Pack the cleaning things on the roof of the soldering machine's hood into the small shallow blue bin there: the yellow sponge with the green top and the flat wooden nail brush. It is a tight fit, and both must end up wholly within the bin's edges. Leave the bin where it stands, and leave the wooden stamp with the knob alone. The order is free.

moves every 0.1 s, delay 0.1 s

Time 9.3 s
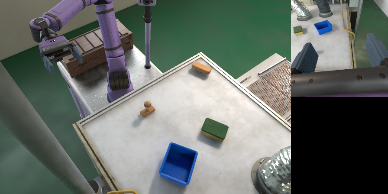C554 R433645389561509422423484438094e442657522

R523506480e477502494
R525507480e477502492
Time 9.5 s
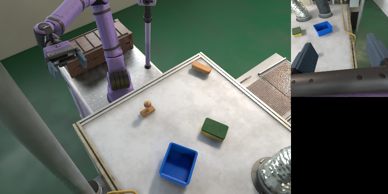C554 R437646384562508422423484438094e437658521

R527506482e477502491
R528506483e476502490
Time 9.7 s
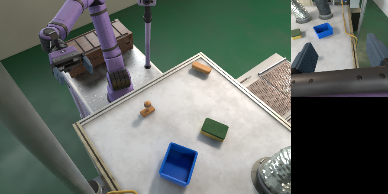C554 R442648380562508422423485438094e432658519

R529507484499500499500e476502488
R530508486e477502486
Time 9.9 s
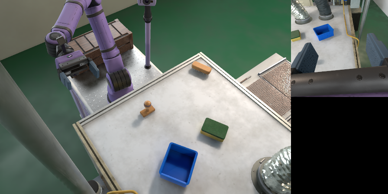C554 R449649375562508422423485438094e427658517

R531508488e477502485
R532508489e478502483
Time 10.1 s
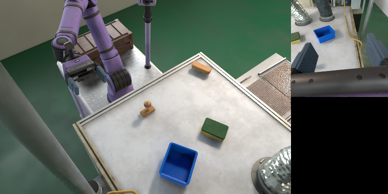C554 R456651371562507422423485438094e422659514

R533507491500499501500e479502482
R533508493e480502481
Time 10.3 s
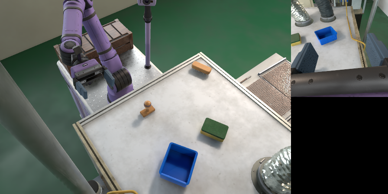C554 R463653369562507422423485438094e417659510

R533508495499500500500e480502480
R532507497499500500500e482502480
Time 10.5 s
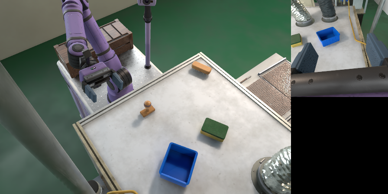C554 R470655367562507422424485437094e413659506

R532507499e483502479
R531507501e484502478
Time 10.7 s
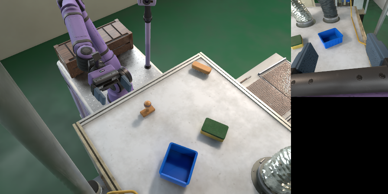C554 R477657365562507422423484438094e409660501

R531507502499500501500
R530507504
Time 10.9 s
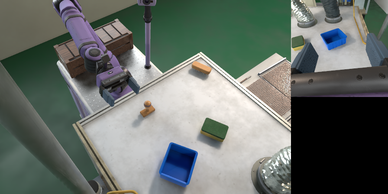C554 R484659365562507422424484438094e405660496

R529507505499499501500
R527506506
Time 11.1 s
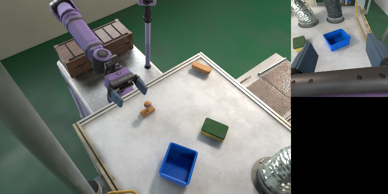C554 R491660366562507422424483438094e403660492

R525506507
R525506508499500501500
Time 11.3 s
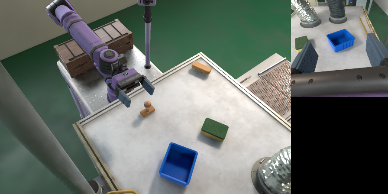C554 R496662366563507422424482437094e401661487

R524505509
R521505509e493502479
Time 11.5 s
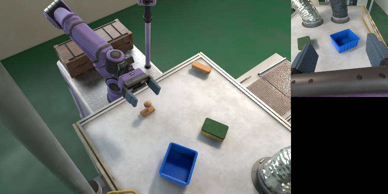C554 R502663368563507422424482437094e399661482

R519505509499499500500
R517504509499499500500
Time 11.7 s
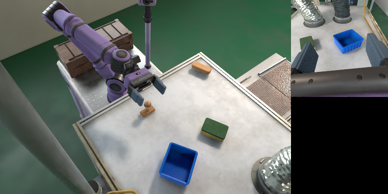C554 R506664369562506422424481438094e398661478

R516503509499500501500e499500485
R515502509499500501500e498501485
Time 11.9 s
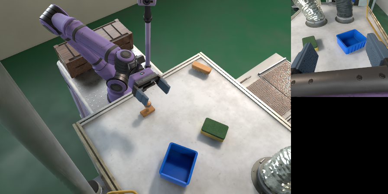C554 R510666371563506423425481437094e397662473

R513502509e498501486
R511502508e499501488
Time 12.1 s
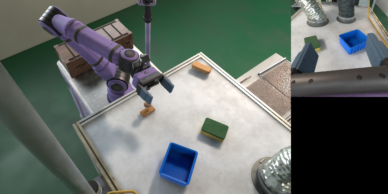C554 R513666372563506422425480437094e397662470

R509502507499500500500e499501490
R507502506e499501492
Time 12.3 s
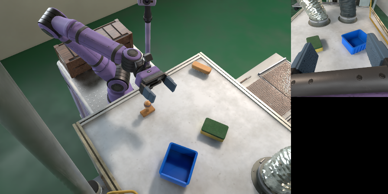C554 R516667374563506423425480437094e397662467

R506501506e499501493
R505500505e500500495
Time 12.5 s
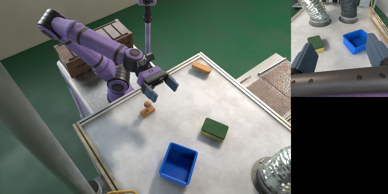C554 R518668375563505422425479438094e397662466

R503499504e500500497
hold
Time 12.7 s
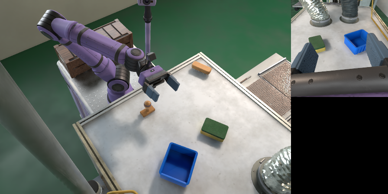C554 R519668376563505422425479438094e397662464

hold
R500500501
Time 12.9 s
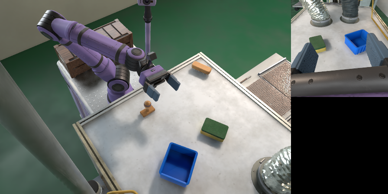C554 R519668376563505422425479438094e397662464

hold
R500499502e498502496
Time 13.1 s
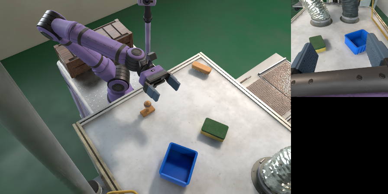C554 R519668376563505422425479437094e396662464

Re493506487
Re489509478
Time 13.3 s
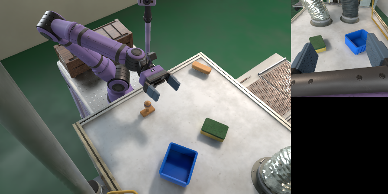C554 R519668376563505422425479438094e396663463

R501499501499499501500e488512473
Re488513471
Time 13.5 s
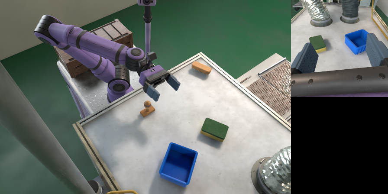C554 R519668376563505423425479437094e394664459

R500499502500500500500e489514470
Re490515470
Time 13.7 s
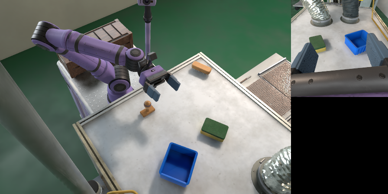C554 R519668376563505423425479437094e391667452

Re491516468
Re492517467
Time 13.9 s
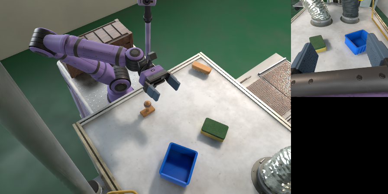C554 R519668376563505423425479437094e389670446

Re494517467
Re497511478
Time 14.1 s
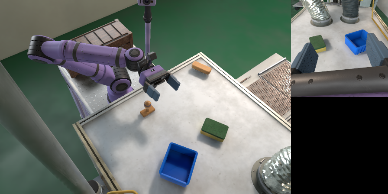C554 R519668376563505423425479437094e387674439

hold
hold
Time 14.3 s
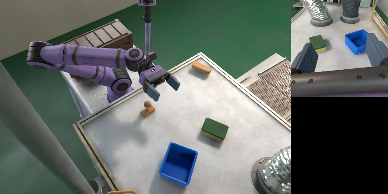C554 R519668376563505423425479437094e386677433

R515504498506497503500
R530509494513494507500e525483493
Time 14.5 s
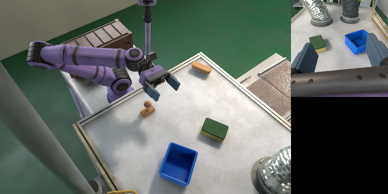C554 R520669376564507423426479437094e386677433

R542514491518491511500e536480483
R548517488521490513497e544484471
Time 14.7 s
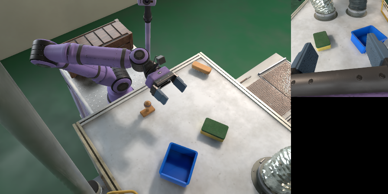C554 R528671374567520428431482430094e392673432

R551519488521490515500e551484468
R549519490520491516500e555482477
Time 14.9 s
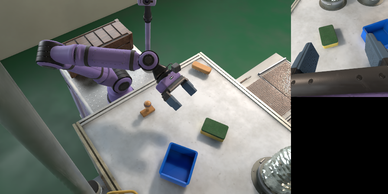C554 R539675370569538438438487423091e401669426

R544517491518492515500e555483483
R538515493515493514500e549493476
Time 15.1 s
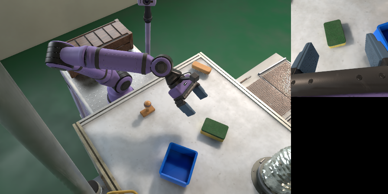C554 R547679368568551447443491418091e414665420

R534515493514494513500
R530517494512494513497
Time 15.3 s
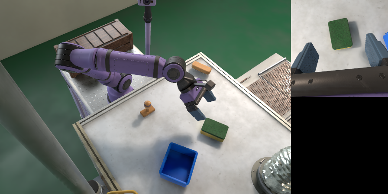C554 R556683366564564457448495414091e425663416

R526519495510495513500
R516514498507497509500
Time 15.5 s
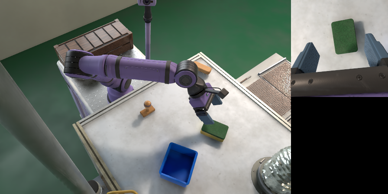C554 R564688364558576469454498411088e434665408

R506505501
hold
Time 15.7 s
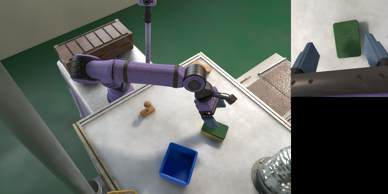C554 R567691364554580473455500410088e441667404

hold
hold
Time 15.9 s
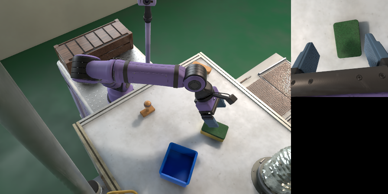C554 R567691364554580473455500410088e441667404

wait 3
R499498502
R498498502
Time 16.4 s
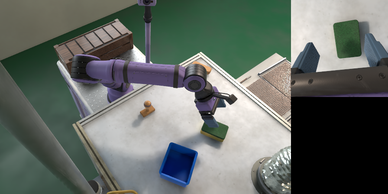C554 R567691364554580473455500411088e441667404

hold
hold
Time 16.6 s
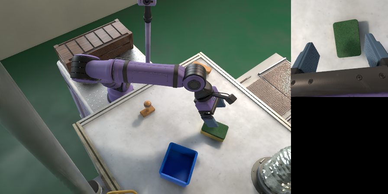C554 R567690364554580473455500411088e441667404

hold
R498513496
R496527491500501499500
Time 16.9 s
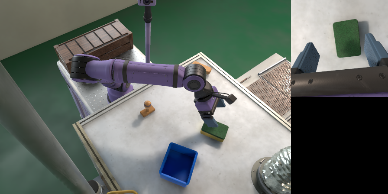C554 R567690364554580473455500411088e441667404

R495531491
R497527497
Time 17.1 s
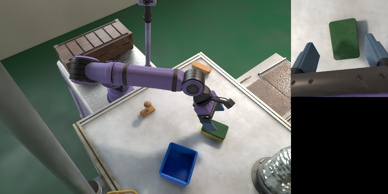C554 R566696361554580473455500411088e439668402

R499520500
R499514502
